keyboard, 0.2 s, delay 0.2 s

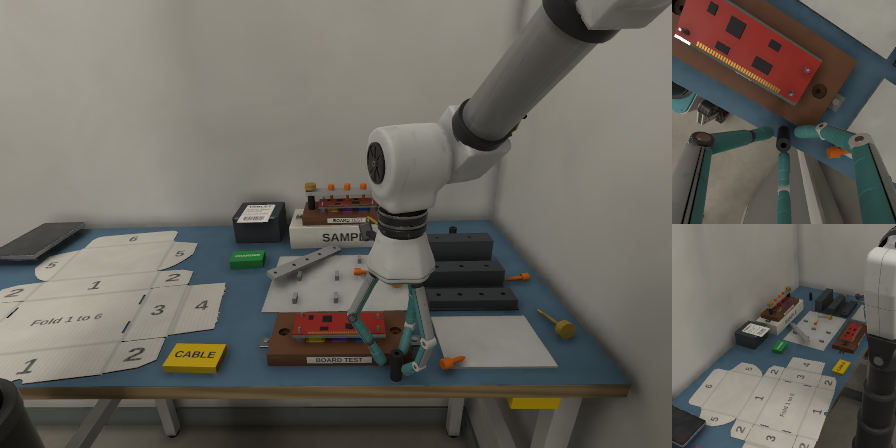R 73 401 420, 0 100 0, 100 0 -3, 30, tips 0 -21 200, 19 11 200, -18 11 199. Base. Camera 435, -2 41 91, 100 4 0

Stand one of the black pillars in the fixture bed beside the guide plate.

> x15
